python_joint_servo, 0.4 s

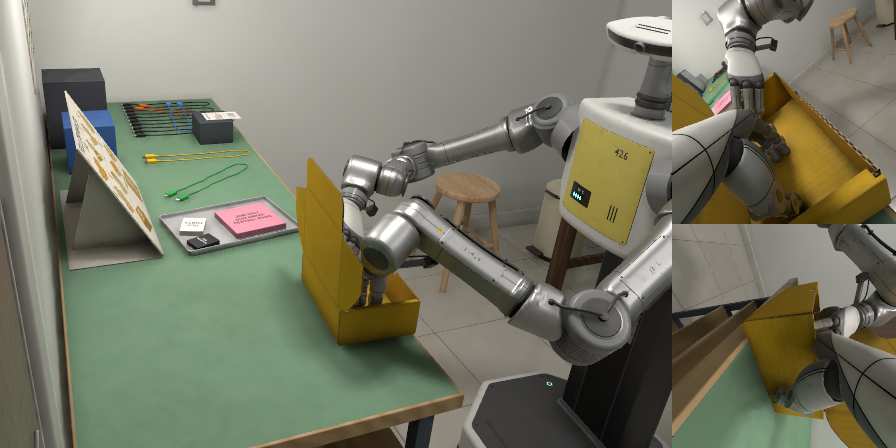R joints 45 44 -44 109 57 -47 -47, 713 -96 826, 69 9 -72, -7 100 6, 4, tips 18 50 134, 25 70 134, 7 71 135, -11 71 131. L joints 58 31 -36 85 86 -83 -40, 681 67 819, 1 -1 -100, 3 100 -1, 50, tips 13 -18 134, 25 -85 136, 6 -83 136, -11 -84 131. Torso joints 589. Base. Camera 1107 1010 1510, -31 -84 -44, -95 32 7
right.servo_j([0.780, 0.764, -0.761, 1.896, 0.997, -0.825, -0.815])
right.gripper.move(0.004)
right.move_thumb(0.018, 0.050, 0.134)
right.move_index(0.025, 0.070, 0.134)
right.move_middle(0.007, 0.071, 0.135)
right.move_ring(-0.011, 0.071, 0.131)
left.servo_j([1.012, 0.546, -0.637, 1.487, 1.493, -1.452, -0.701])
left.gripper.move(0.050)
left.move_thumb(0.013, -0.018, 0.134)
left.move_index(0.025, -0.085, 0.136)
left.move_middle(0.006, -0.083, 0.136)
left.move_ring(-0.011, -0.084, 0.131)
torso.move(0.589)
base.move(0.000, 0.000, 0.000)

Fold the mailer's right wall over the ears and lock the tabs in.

right.servo_j([0.798, 0.774, -0.776, 1.884, 1.047, -0.823, -0.849])
right.gripper.move(0.000)
right.move_thumb(0.022, 0.081, 0.117)
right.move_index(0.023, 0.059, 0.130)
right.move_middle(0.006, 0.065, 0.132)
right.move_ring(-0.011, 0.067, 0.130)
left.servo_j([1.031, 0.550, -0.630, 1.496, 1.504, -1.469, -0.678])
left.gripper.move(0.049)
left.move_thumb(0.013, -0.019, 0.134)
left.move_index(0.025, -0.083, 0.136)
left.move_middle(0.006, -0.084, 0.136)
left.move_ring(-0.011, -0.084, 0.132)
torso.move(0.587)
